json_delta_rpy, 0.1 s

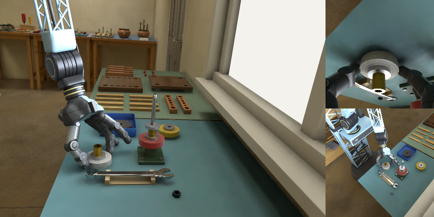R 538 -30 25, 36 -30 -88, 64 77 0, 71, tips 0 -49 176, 30 110 168, 0 45 178, -30 108 169. Camera 617 -749 441, 14 93 -34, 99 -12 8

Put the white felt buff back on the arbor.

{"arm": {"position": {"x": 0.1, "y": 0.1, "z": 1.4}, "grip": 0.37}}
